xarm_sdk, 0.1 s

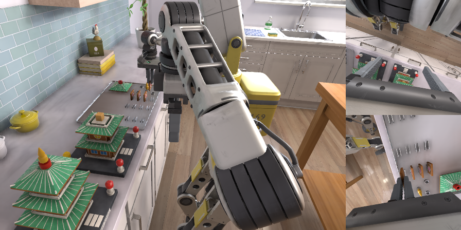R 320 -350 1045, 0 0 -100, 99 -13 0, 6. L 199 259 1233, 0 0 -100, 0 100 0, 110. Base. Camera 206 669 1516, -1 -84 -55, -100 -2 4
right.set_servo_cartesian([320.0, -350.2, 1044.6, 180.0, -0.1, 82.8])
right.set_gripper_position(46)
left.set_servo_cartesian([199.2, 258.6, 1233.0, -179.9, 0.2, -179.9])
left.set_gripper_position(850)
base.move(0.0, 0.0, 0.0)

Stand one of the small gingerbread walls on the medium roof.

right.set_servo_cartesian([333.6, -295.9, 1073.7, 180.2, 0.1, 82.8])
right.set_gripper_position(53)
left.set_servo_cartesian([199.7, 259.1, 1232.7, -179.9, 0.2, -179.9])
base.move(0.1, 0.0, 0.0)
